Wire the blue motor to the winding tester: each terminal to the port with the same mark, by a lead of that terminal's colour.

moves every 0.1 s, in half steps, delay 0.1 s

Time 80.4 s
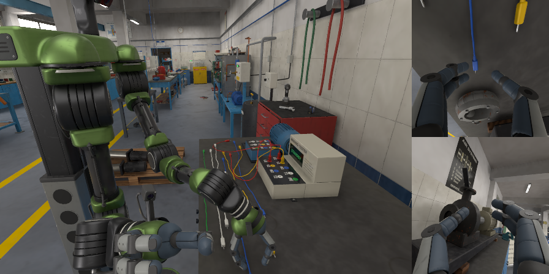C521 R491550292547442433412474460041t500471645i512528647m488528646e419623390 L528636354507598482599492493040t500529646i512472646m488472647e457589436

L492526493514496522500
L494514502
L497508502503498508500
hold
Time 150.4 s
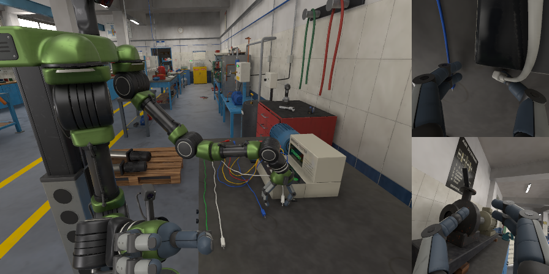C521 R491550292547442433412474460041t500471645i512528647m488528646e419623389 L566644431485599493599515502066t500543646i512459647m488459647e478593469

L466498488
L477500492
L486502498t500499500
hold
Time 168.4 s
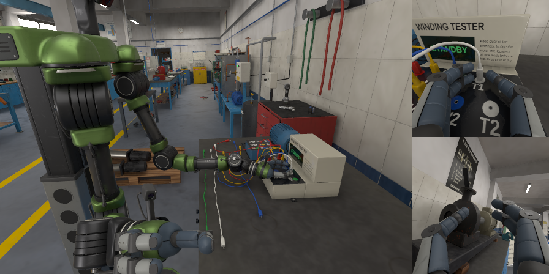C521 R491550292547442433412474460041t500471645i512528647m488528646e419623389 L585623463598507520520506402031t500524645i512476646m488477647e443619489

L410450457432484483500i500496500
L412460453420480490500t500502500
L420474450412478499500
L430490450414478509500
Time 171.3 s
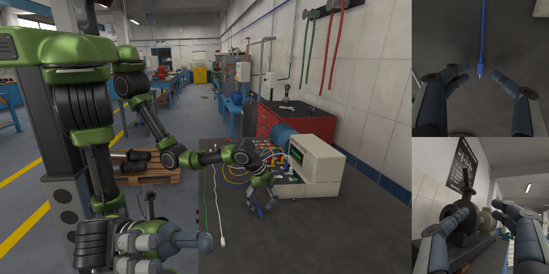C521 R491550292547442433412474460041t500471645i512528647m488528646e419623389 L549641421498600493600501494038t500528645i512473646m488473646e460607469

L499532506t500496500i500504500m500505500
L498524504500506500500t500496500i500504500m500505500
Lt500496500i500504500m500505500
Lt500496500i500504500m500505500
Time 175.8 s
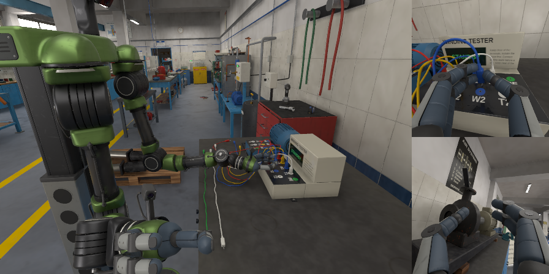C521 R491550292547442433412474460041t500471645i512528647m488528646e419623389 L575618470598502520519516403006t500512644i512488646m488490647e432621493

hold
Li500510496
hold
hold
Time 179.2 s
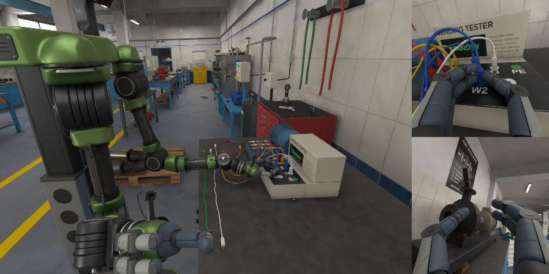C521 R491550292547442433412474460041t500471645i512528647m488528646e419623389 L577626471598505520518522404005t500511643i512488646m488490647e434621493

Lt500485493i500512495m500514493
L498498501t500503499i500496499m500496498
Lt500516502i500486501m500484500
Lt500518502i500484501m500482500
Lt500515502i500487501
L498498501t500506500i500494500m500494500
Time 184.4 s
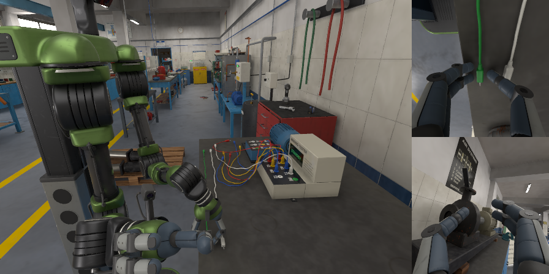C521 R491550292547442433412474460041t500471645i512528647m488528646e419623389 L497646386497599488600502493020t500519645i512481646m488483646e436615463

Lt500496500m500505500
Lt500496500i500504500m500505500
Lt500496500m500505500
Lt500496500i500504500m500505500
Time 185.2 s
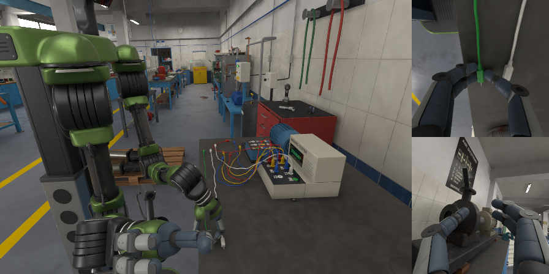C521 R491550292547442433412474460041t500471645i512528647m488528646e419623389 L497646386497599488600502493011t500515646i512487646m488488647e436615463

Lt500490496i500505498m500507497
Lt500483493i500511496m500513495
Lt500480490i500515494m500516493
Lt500482491i500515494
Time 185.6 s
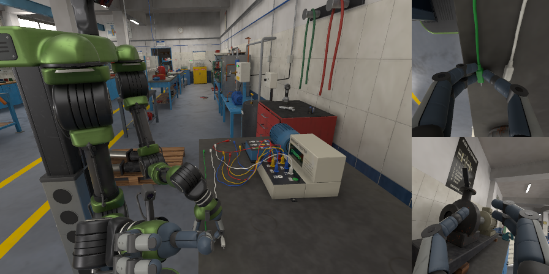C521 R491550292547442433412474460041t500471645i512528647m488528646e419623389 L497646386497599488600503493006t500511644i512488646m488489646e436615463

hold
hold
L499484506491500492500
L502464509482500483500
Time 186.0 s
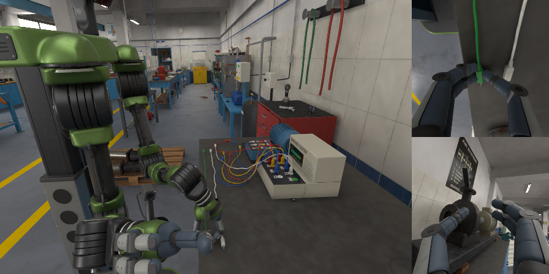C521 R491550292547442433412474460041t500471645i512528647m488528646e419623389 L497646386497599488600503493006t500511644i512488645m488489646e436615463

L509428518471504462500t500485493i500512495m500514494
L519400528468506441500t500488495i500510497m500511496
L536388541477506422500
L553392550489504413500t500486494i500511496m500513495
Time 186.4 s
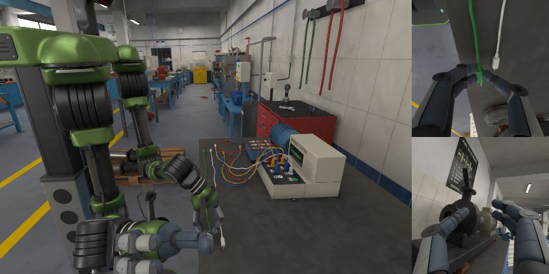C521 R491550292547442433412474460041t500471645i512528647m488528646e419623389 L501633389522594473596475493006t500511644i512487646m488488647e429619473

L569404558505502411500t500484492i500513494m500515493
L582416566518502411500t500482491i500515493m500516492
L593428573529500413500
L597438579539500416500m500516493
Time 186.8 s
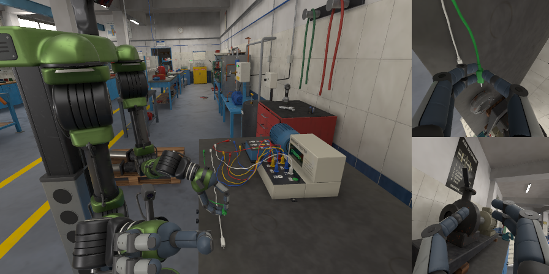C521 R491550292547442433412474460041t500471645i512528647m488528646e419623389 L512620397558577475578438490006t500511644i512488646m488489646e425621480

L600448583549500418500
L600454583557500422500
L600464583565500431500
L601472581570500437500
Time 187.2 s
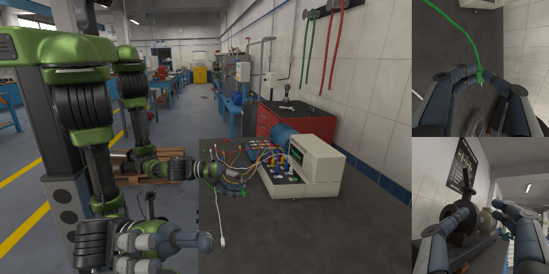C521 R491550292547442433412474460041t500471645i512528647m488528646e419623389 L531610412589545495541415466006t500511644i512488646m488489646e423622486

L601482581578502447500
L603490580581502454500
L599498575581502464500
L596502571578502471500t500485493i500513495m500514494
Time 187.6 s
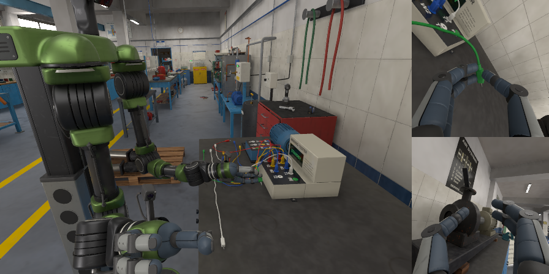C521 R491550292547442433412474460041t500471645i512528647m488528646e419623389 L548607425598519508519429432006t500511644i512488646m488489646e425622488

L597506569577500479500t500488495i500510496m500511495
L603512573579500485500
L607518575580498493500
L606524578577496499500
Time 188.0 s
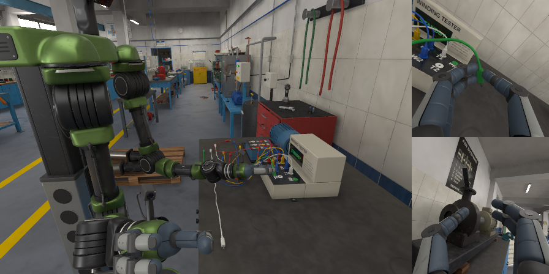C521 R491550292547442433412474460041t500471645i512528647m488528646e419623389 L564608436599505513513463408006t500511644i512488646m488488646e432621487

L607530575573494507500t500486494i500512496m500513495
L608536574568494514500t500484493i500513495m500515494
L599540565559494518500t500482491i500515493m500516493
L586540555544496519500
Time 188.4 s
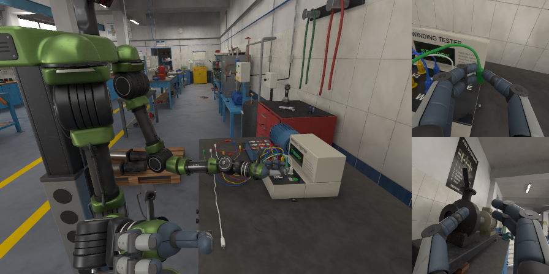C521 R491550292547442433412474460041t500471645i512528647m488528646e419623389 L582614447598504517517501401006t500511644i512488646m488488646e443618485

L566536538532496516500
L545528524520498513500
L525518514512498509500
L510510507t500488495i500510496m500512495
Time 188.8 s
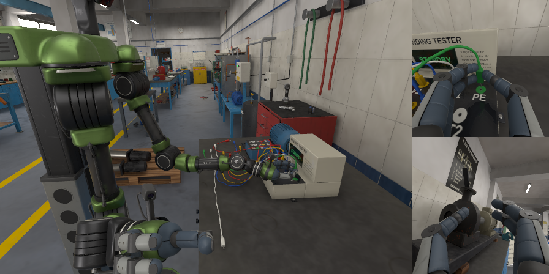C521 R491550292547442433412474460041t500471645i512528647m488528646e419623389 L591619452598509519518517403005t500511644i512488646m488488646e451615484

hold
hold
hold
hold
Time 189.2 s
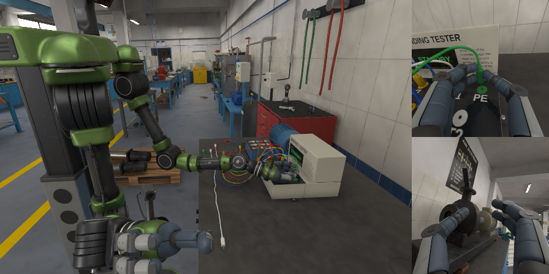C521 R491550292547442433412474460041t500471645i512528647m488528646e419623389 L591620452598509520518518403006t500511644i512488646m488488646e452615484

L498498501
hold
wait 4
L497502502501502502500t500486493i500512495m500513494
L497508502t500484493i500513495m500515494
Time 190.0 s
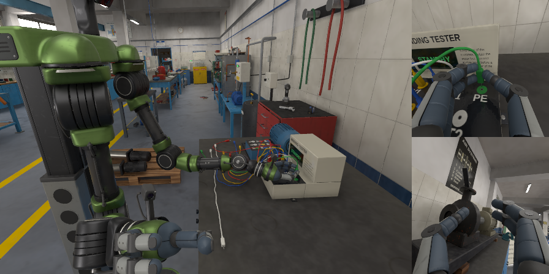C521 R491550292547442433412474460041t500471645i512528647m488528646e419623389 L592620452598509520518518403006t500511644i512488646m488488646e452615484

L497514502t500484492
L497518502i500513494
L497516502
L498514501
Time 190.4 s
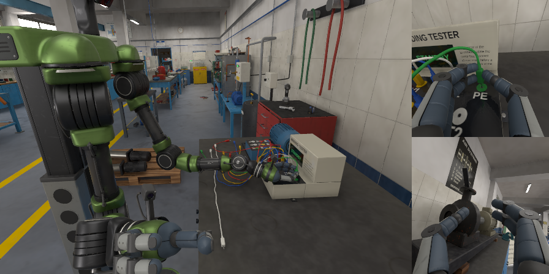C521 R491550292547442433412474460041t500471645i512528647m488528646e419623389 L591622452598510519517519403006t500511644i512488646m488488647e452615484

L498510501
hold
Lt500482491i500516493m500517492
Lt500479489i500518492m500519491
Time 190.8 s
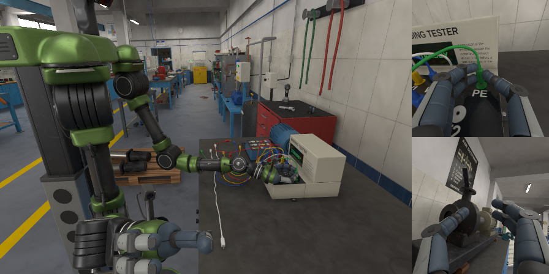C521 R491550292547442433412474460041t500471645i512528647m488528646e419623389 L591623452598510519517519403006t500511644i512488646m488488647e452615484

Lt500477487i500519491m500521489
hold
L497504502t500477487i500520491m500522489
L497512502500500503500t500476486i500521490
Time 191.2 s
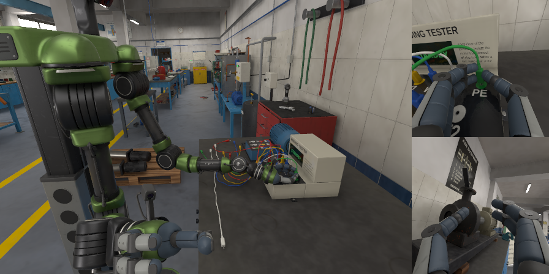C521 R491550292547442433412474460041t500471645i512528647m488528646e419623389 L592624452598510519517519403005t500510643i512488646m488488646e452615484

L497524502501500504500
L498530501
L498534501500500507500
L500534503
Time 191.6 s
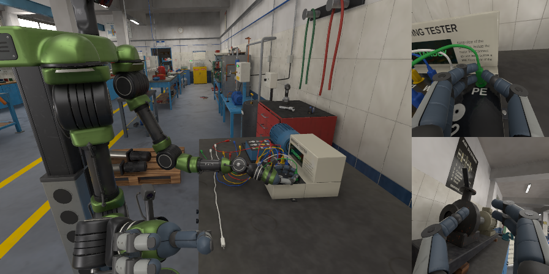C521 R490550292547442433412474460041t500471645i512528647m488528646e419623389 L592626452598510519517519403005t500510643i512488646m488488647e452615484

L500532503
hold
L500530503499500506500
L498520504500500503500
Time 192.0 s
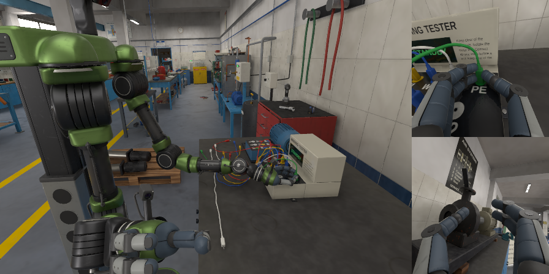C521 R490550292547442433412475460041t500471645i512528647m488528646e419623389 L592626452598510519517520403005t500510643i512487646m488488647e453614484

L497508502498500501500
L497504502
L497500502498500501500
hold
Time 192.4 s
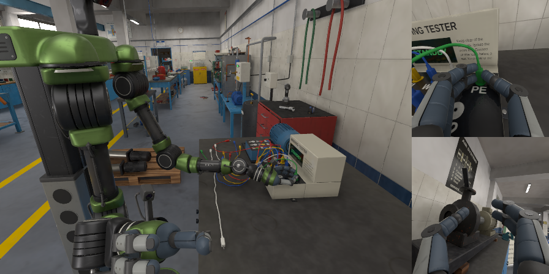C521 R491550292547442433412474460041t500471645i512528647m488528646e419623389 L592626452598510520517519403005t500510643i512488646m488488647e452615484

L497500502
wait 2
Lt500477487
Lt500486493i500512494m500514493
L498500501t500504500i500497499m500497498
L496498501t500517502i500486501m500485500
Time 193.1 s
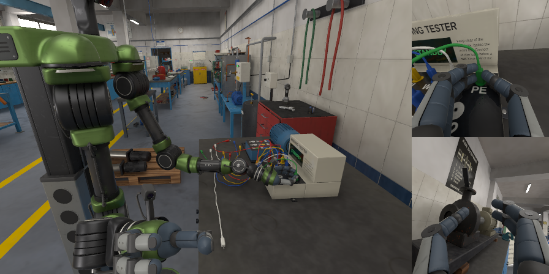C521 R491550292547442433412474460041t500471645i512528647m488528646e419623389 L592626452598510520517519403007t500511643i512487645m488487646e452615484

L480494497499502496500t500519502i500484501m500484500
L458484491496504491500t500516502i500486501m500486501
L429470479484504485500t500506501i500494501m500494501
L405458464468502481500i500499500m500499500
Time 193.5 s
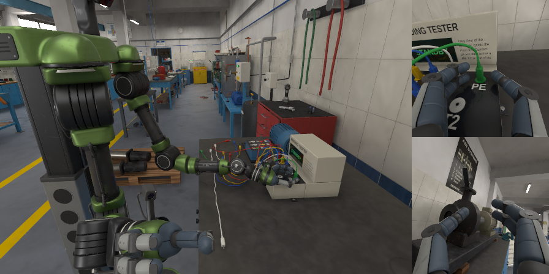C521 R491550292547442433412474460041t500471645i512528647m488528646e419623389 L587624450598507518517516403041t500530645i512471647m488472647e447617485

L392460453451500482500
L392466446436498485500
L392480443425496494500
L394488439418494501500
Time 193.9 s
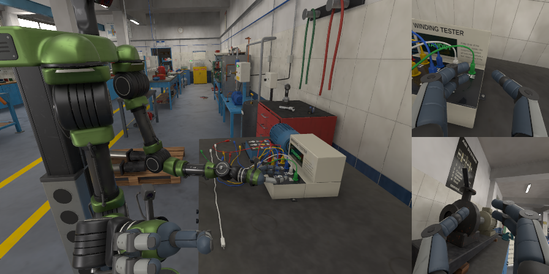C521 R491550292547442433412474460041t500471645i512528647m488528646e419623389 L570619442598505517517484403040t500529646i512472647m488472646e434621487

L399496439418492507500
L404498439420490513500
L409498439420488520500
L411498435416486528500
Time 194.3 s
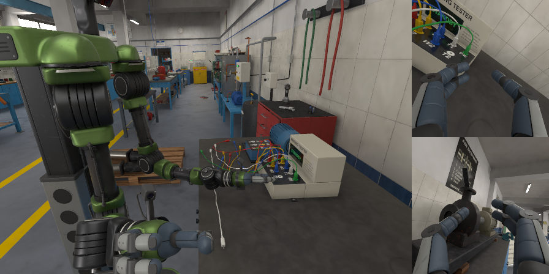C521 R491550292547442433412474460041t500471645i512528647m488528646e419623389 L555619432597518516524445420040t500529646i512472647m488472646e427622488

L411500429416484535500
L412502423417484543500
L413506418420484550500
L411508415426484558500
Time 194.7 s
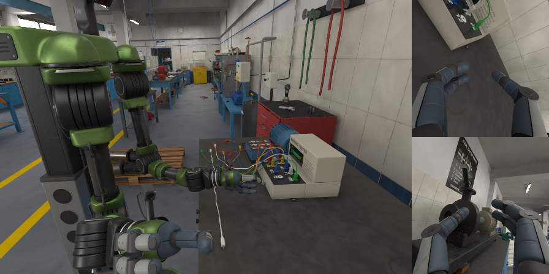C521 R491550292547442433412474460041t500471645i512528647m488528646e419623389 L541619420589544510544422455040t500529646i512472647m488472646e426622485

L408512411434486565500
L407516410441488572500
L409522409449490578500
L410526410458492584500
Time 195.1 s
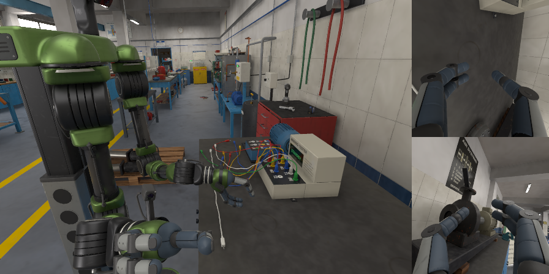C521 R491550292547442433412474460041t500471645i512528647m488528646e419623389 L527623405567574495573433485040t500529646i512472647m488472646e429620477

L413538415469494588500
L419550419483494590500
L432560433497496585500
L453564450505496574500
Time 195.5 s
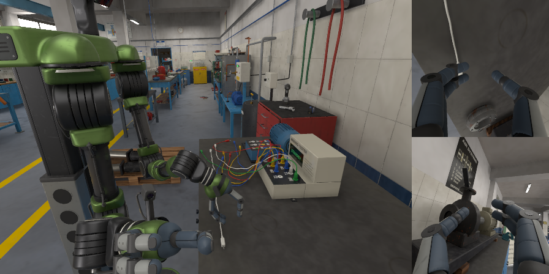C521 R491550292547442433412474460041t500471645i512528647m488528646e419623389 L515630393531594486595468495040t500529646i512472647m488472646e434617469

L471558472509498556500
L485544486510498537500
L492528496507498522500
hold
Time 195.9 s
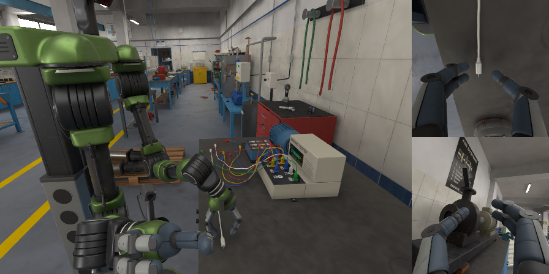C521 R491550292547442433412474460041t500471645i512528647m488528646e419623389 L510639388500600491600499496040t500529646i512472647m488472646e443611459

hold
L498502501501500502500
hold
hold
